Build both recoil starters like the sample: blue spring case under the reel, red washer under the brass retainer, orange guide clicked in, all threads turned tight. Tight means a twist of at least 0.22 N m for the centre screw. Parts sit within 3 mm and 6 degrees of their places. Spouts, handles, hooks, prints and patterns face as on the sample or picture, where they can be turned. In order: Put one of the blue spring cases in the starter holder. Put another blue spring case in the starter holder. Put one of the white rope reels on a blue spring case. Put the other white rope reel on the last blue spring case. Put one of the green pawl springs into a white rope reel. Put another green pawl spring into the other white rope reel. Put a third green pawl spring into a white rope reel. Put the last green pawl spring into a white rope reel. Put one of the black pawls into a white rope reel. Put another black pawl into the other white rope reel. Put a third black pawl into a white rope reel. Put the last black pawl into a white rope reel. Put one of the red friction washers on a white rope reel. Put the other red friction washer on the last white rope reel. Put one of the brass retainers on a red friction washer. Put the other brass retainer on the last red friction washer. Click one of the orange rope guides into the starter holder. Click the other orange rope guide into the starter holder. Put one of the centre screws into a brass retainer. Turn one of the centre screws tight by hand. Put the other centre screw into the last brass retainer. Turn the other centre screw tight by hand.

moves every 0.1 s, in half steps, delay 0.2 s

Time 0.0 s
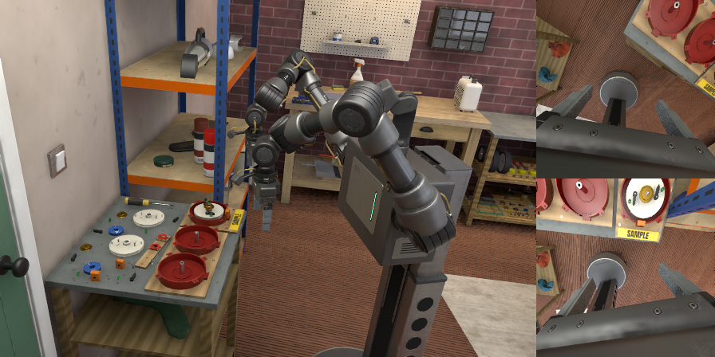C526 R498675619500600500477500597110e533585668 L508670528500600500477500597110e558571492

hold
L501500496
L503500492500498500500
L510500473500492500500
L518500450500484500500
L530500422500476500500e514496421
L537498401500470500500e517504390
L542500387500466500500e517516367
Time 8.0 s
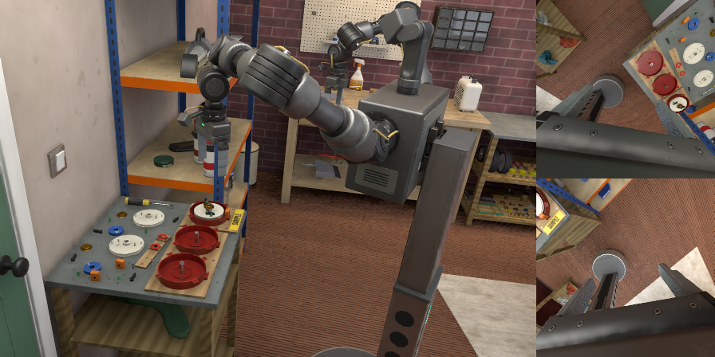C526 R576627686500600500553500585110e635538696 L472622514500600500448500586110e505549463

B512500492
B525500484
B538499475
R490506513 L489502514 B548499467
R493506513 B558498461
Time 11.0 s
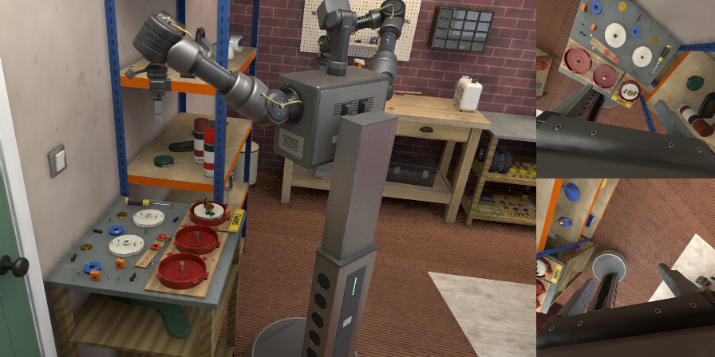C526 R570627735500600500577500564110e630538726 L416622606500600500477500597110e432549547

L421520551500436500500
L407534534500426500500
L402542507499422501500e479524544
L400548473500422503500e479532521
L402550448500426503500
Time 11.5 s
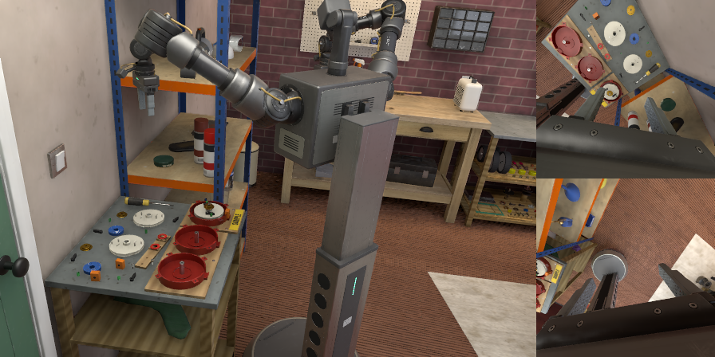C526 R570627735500600500577500564110e630538726 L402624616501600500438501578070e429549561

L412552429501432501500
L422554425501442501500
L440554435499456501500
L459554451499472501500
L477552472499484501500
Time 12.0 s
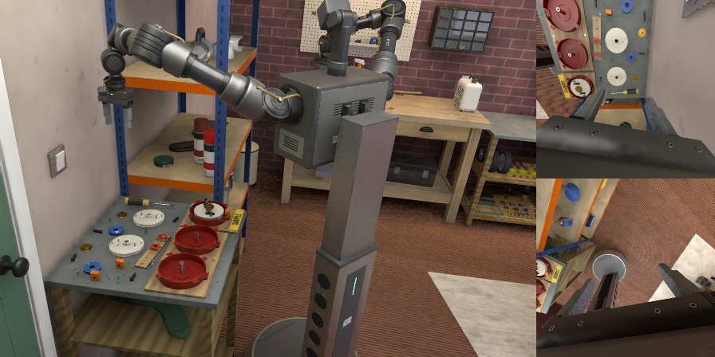C526 R570627735500600500577500564110e630538726 L380635605501600500405501531070e424558563

L490552484
L499550496
L501550499e489536489
L500552500e487542490
L499552499
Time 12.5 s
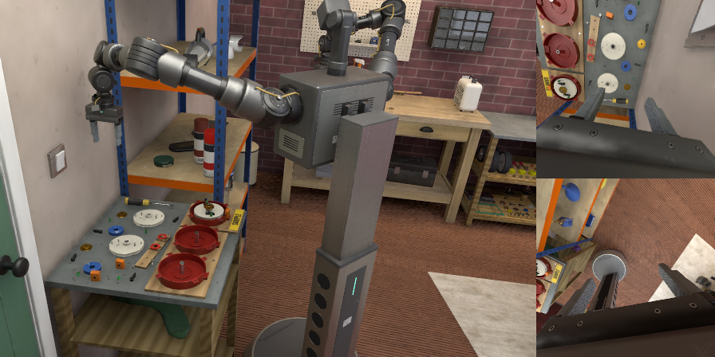C526 R570627735500600500577500564110e630538726 L374648598500600500402500517070e420566560

L499552499
L500550500
L501552501e492538494
L501552501e492542494
L501552499e493542493
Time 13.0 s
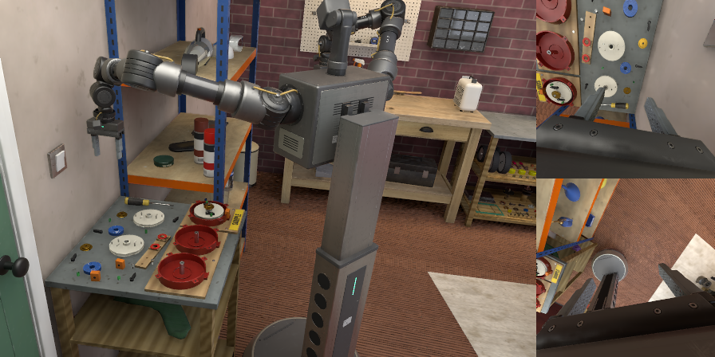C526 R570627735500600500577500564110e630538726 L374661598500600499402500518070e418575559

L499552499e494536497
L500552500e494534500
L500552500e494536500
L501550501e494536503
L500552500
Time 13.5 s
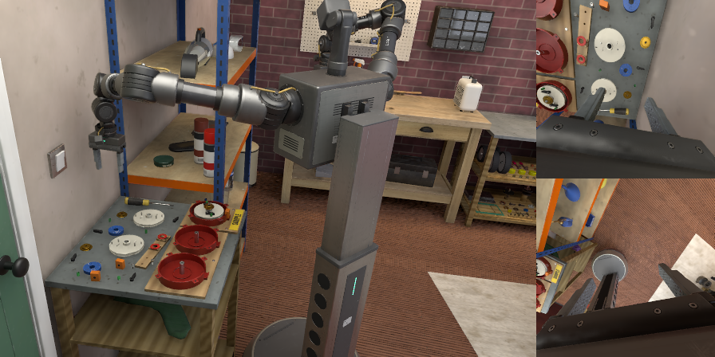C526 R570627735500600500577500564110e630538726 L374673598500600500402500518070e416584559

L500550500
L500550500
L500552500e496534501
L500552500e496536504
L500552500
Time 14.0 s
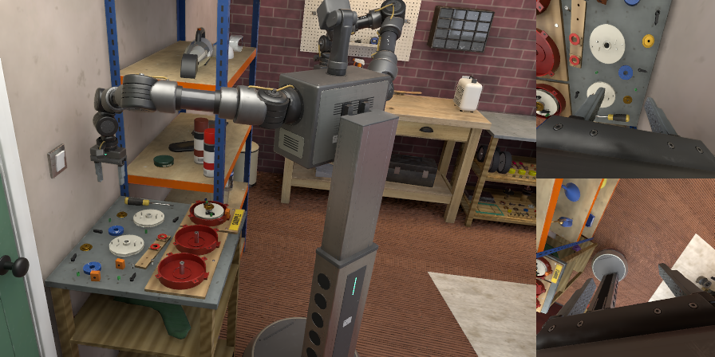C526 R570627735500600500577500564110e630538726 L374686599500600500402500518070e415591560

L500550500
L501552501
L500552500
L500552500
L501552499
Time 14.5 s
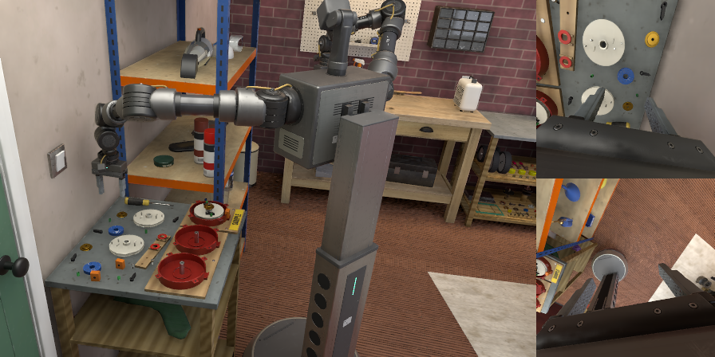C526 R570627735500600500577500564110e630538726 L374698598500600499402500518070e414599563

L501552499
L500552500
L500552500
L500550500
L500548500
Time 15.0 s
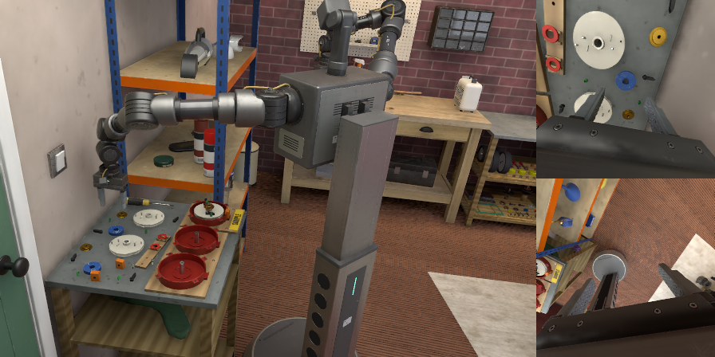C526 R570627735500600500577500564110e630538726 L374711598500600500402500518070e414606566

L500544500
L500536500
L501528499
L500516500
L500508500
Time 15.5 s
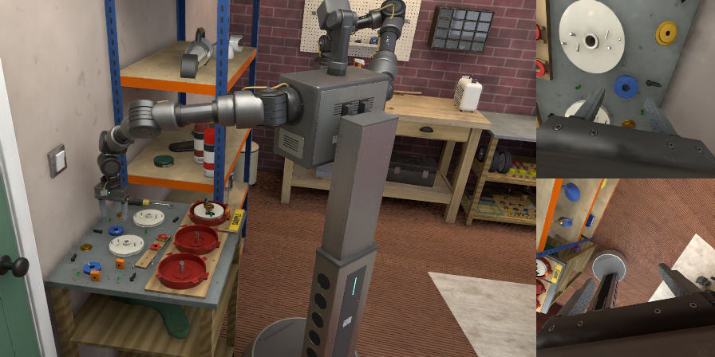C526 R570627735500600500577500564110e630538726 L374722599500600500402501518070e415614571

hold
hold
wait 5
L500504503
L500512506
L501524507
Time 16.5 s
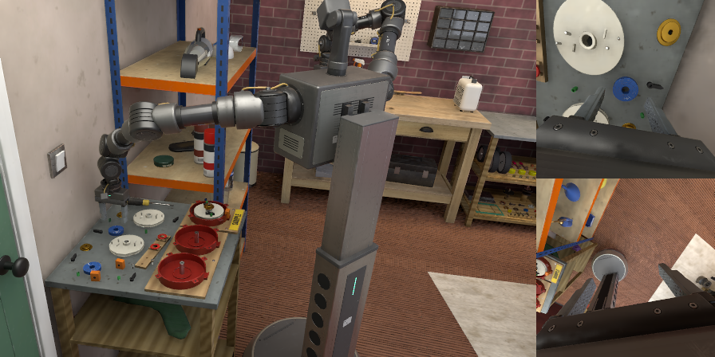C526 R570627735500600500577500564110e630538726 L374724598500600500402500518070e415615571

L501532507
L499536504501498501500
L500536503
L500532500
L500526500
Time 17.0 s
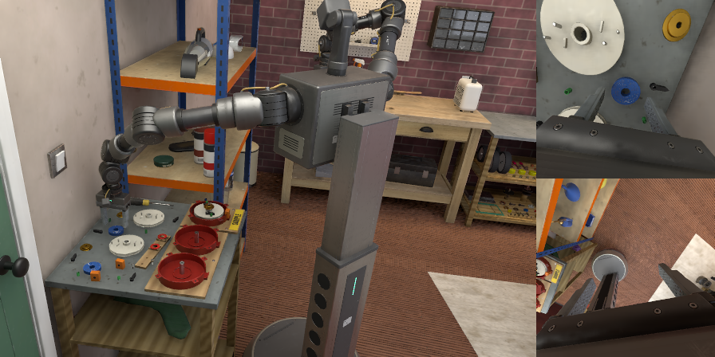C526 R570627735500600500577500564110e630538726 L374731600500600500401500517070e416620575

L500520500
L500512500
L501508499
hold
hold
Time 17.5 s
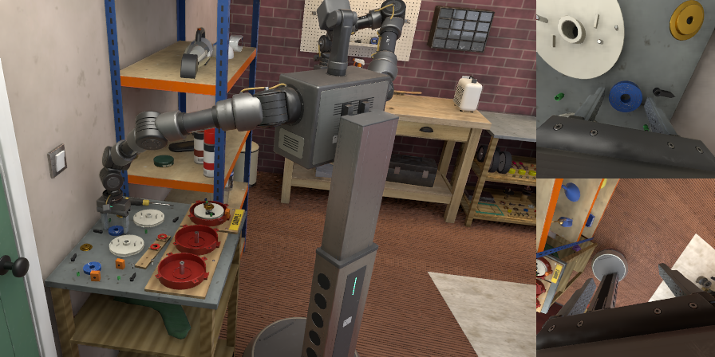C526 R570627735500600500577500564110e630538726 L374736600500600500401500517070e418625578

hold
L500500500500500500480
hold
hold
hold
hold
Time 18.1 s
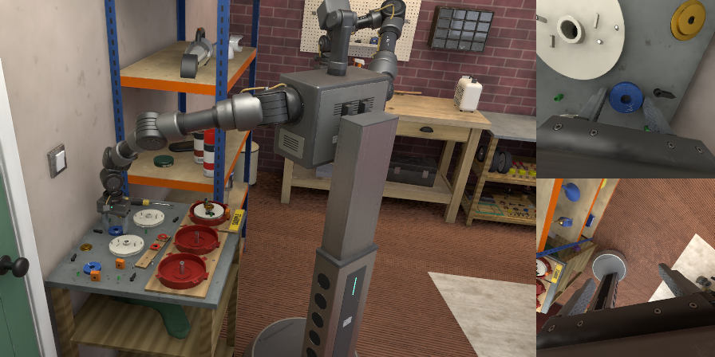C526 R570627735500600500577500564110e630538726 L374736600500600500401500517056e418625578

hold
L500500500500500500493
L500500500500500500504
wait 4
L500494500
L503486500500502500500
L517466497500504500500
L537448491500508500500
L566430487501512499500
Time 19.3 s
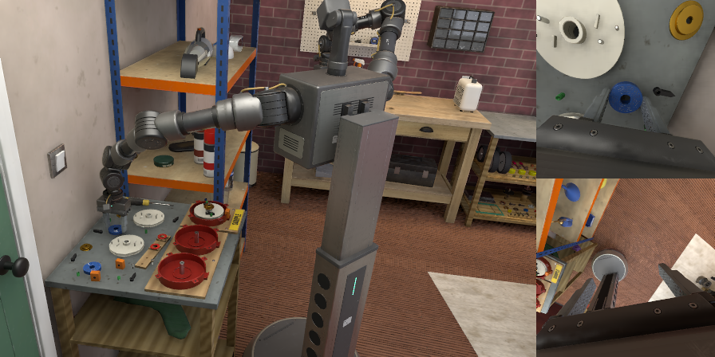C526 R570627735500600500577500564110e630538726 L375735600500600500402500518054e417625577

L592424481501518499500
L613428480500520497500
L620442479499522499500
L623464479499524499500
L626482479499526499500e513486445
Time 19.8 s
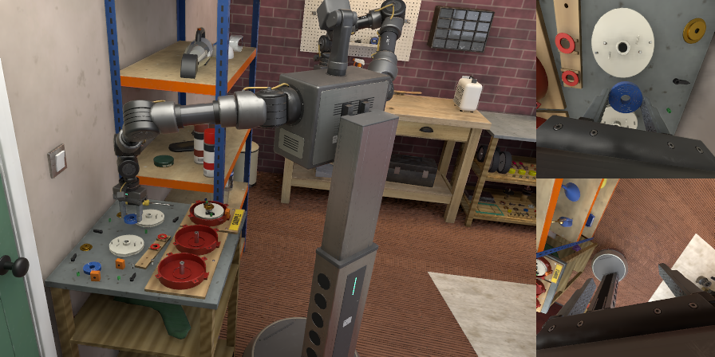C526 R570627735500600500577500564110e630538726 L394719596500600501405499530054e416610557

L626496479500524497500e511496460
L624500477500524497500e511506466
L626502476501524499500e513516470
L623500476500524500500
L616500477500522500500
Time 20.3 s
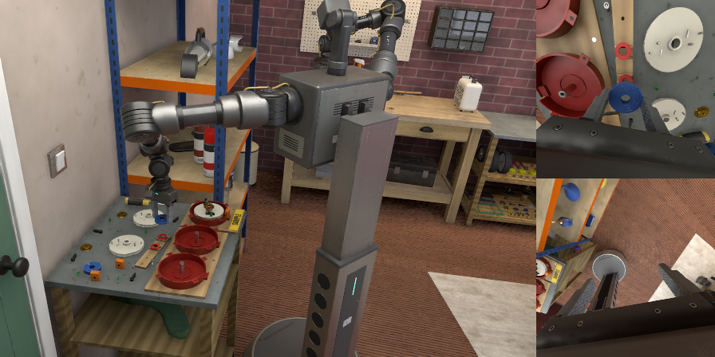C526 R570627735500600500577500564110e630538726 L423715591500600500413500548054e419606544

L606502481499520499500
L585506486499516499500
L564510490499512499500
L538512493
L523512494501504499500
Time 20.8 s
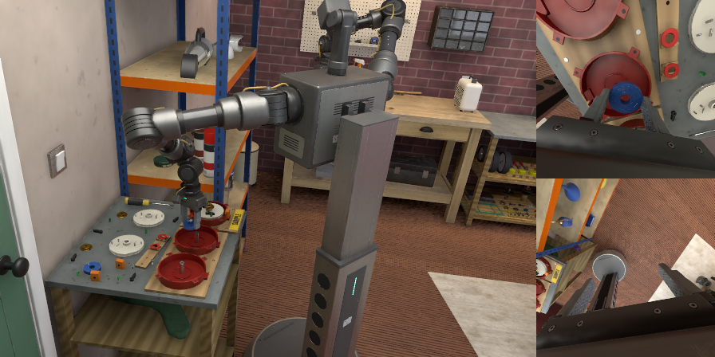C526 R570627735500600500577500564110e630538726 L448716586500600500422500562054e420611543

hold
hold
hold
hold
hold
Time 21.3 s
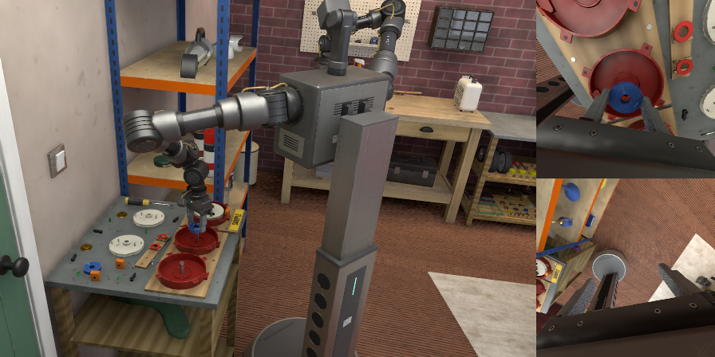C526 R570627735500600500577500564110e630538726 L452718585500600500423500564054e420613544

hold
L500500500
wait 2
L501502501
L501504501
L500508503
L499512501
